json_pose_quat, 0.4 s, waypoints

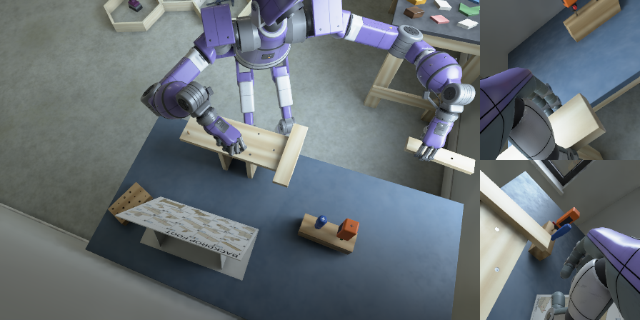R 511 -212 291, 26 -7 -96, 58 81 9, 12, tips 18 28 106, 18 66 108, 6 43 74, -10 40 66. L 548 464 135, 0 0 -100, -86 51 0, 48, tips 15 -14 124, 21 -77 125, 4 -78 125, -12 -78 121. Base. Camera 964 -177 1194, -42 -1 -91, 15 99 -8
{"right": {"position": [0.511, -0.212, 0.291], "rotation": [0.134, 0.306, 0.942, 0.004], "gripper": 0.012, "thumb": [0.018, 0.028, 0.106], "index": [0.018, 0.066, 0.108], "middle": [0.006, 0.043, 0.074], "ring": [-0.010, 0.040, 0.066]}, "left": {"position": [0.548, 0.464, 0.135], "rotation": [0.002, -0.493, 0.870, -0.001], "gripper": 0.048, "thumb": [0.015, -0.014, 0.124], "index": [0.021, -0.077, 0.125], "middle": [0.004, -0.078, 0.125], "ring": [-0.012, -0.078, 0.121]}, "base": [0.000, 0.000, 0.000]}

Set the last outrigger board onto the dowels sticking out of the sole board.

{"right": {"position": [0.511, -0.213, 0.291], "thumb": [0.018, 0.028, 0.107], "middle": [0.006, 0.044, 0.074]}, "left": {"rotation": [0.003, -0.493, 0.870, 0.000], "gripper": 0.033, "thumb": [0.015, -0.044, 0.117], "index": [0.020, -0.060, 0.121], "middle": [0.004, -0.069, 0.123], "ring": [-0.012, -0.075, 0.121]}, "base": [-0.007, -0.005, -0.076]}
